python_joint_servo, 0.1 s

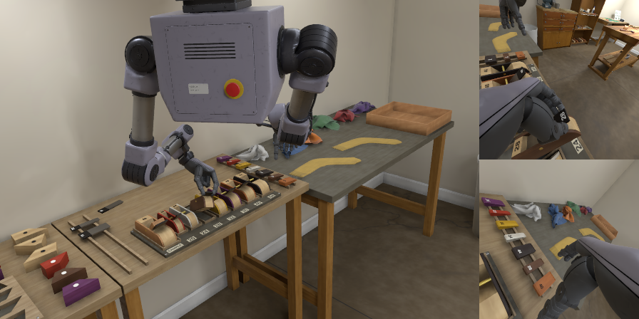R joints 31 -15 57 160 56 -163, 628 -9 1017, -6 4 -100, 99 -11 -6, 96, tips 15 -12 123, 26 105 124, 5 106 125, -16 106 122, -40 102 103. L joints -7 13 103 54 -97 -21, 289 197 988, -60 -29 -75, -66 70 26, 22, tips 14 -30 124, 22 -66 125, 5 -68 127, -12 -43 56, -28 -40 51. Torso joints 787. Base. Camera -1018 -349 1698, 88 28 -39, 28 -96 -6
right.servo_j([0.544, -0.264, 0.994, 2.787, 0.979, -2.838])
right.gripper.move(0.096)
right.move_thumb(0.015, -0.012, 0.123)
right.move_index(0.026, 0.105, 0.124)
right.move_middle(0.005, 0.106, 0.125)
right.move_ring(-0.016, 0.106, 0.122)
right.move_little(-0.040, 0.102, 0.103)
left.servo_j([-0.129, 0.222, 1.802, 0.942, -1.690, -0.363])
left.gripper.move(0.022)
left.move_thumb(0.014, -0.030, 0.124)
left.move_index(0.022, -0.066, 0.125)
left.move_middle(0.005, -0.068, 0.127)
left.move_ring(-0.012, -0.043, 0.056)
left.move_little(-0.028, -0.040, 0.051)
torso.move(0.787)
base.move(0.000, 0.000, 0.000)

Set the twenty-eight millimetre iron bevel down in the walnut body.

right.servo_j([0.544, -0.263, 0.992, 2.788, 0.979, -2.838])
left.servo_j([-0.075, 0.203, 1.747, 0.961, -1.794, -0.344])
left.gripper.move(0.007)
left.move_thumb(0.022, -0.077, 0.095)
left.move_index(0.020, -0.038, 0.113)
left.move_middle(0.005, -0.039, 0.110)
left.move_ring(-0.012, -0.042, 0.056)
left.move_little(-0.027, -0.040, 0.051)
